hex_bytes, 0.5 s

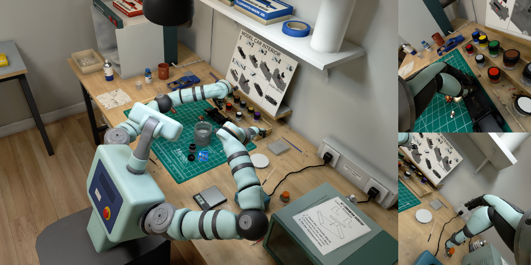R 227 825 892, 24 94 24, 73 -34 59, 81, tips 13 -10 103, 18 89 104, 3 90 105. L 142 1019 1390, 31 94 10, 57 -10 -82, 0, tips 13 -34 105, 20 -46 105, 5 -47 105. Base. Camera 1889, 2 66 75, 100 -3 0

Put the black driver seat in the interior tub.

80080080080080080000080080080080080080080080080081B8188FB7B27D1753FFF800800800800800800800800800800800800
